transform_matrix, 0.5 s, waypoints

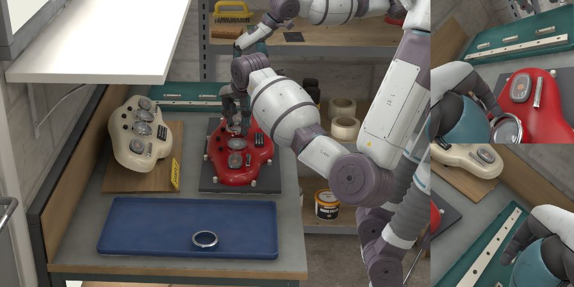R 465 -390 119, 0 0 -100, 98 18 0, 23, tips 21 28 153, 23 88 155, 8 54 93. L 496 -81 81, -5 -4 -100, -57 82 -1, 38, tips 21 -18 153, 22 -97 155, 9 -56 78. Base. Camera 451 1592 925, 6 -88 -48, -100 -6 -1
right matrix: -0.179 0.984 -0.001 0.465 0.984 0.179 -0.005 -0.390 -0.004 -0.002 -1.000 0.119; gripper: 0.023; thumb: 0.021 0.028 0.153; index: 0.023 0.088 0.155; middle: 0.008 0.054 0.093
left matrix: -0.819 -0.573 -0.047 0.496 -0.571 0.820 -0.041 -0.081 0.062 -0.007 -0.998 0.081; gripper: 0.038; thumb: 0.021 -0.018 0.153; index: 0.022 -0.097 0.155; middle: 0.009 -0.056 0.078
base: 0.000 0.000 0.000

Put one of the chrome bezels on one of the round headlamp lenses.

right matrix: -0.179 0.984 -0.001 0.464 0.984 0.179 -0.005 -0.390 -0.004 -0.002 -1.000 0.120; index: 0.022 0.088 0.155; middle: 0.008 0.055 0.093
left matrix: -0.820 -0.573 0.004 0.492 -0.573 0.820 -0.002 -0.083 -0.002 -0.004 -1.000 0.076; gripper: 0.023; thumb: 0.023 -0.032 0.151; index: 0.023 -0.082 0.152
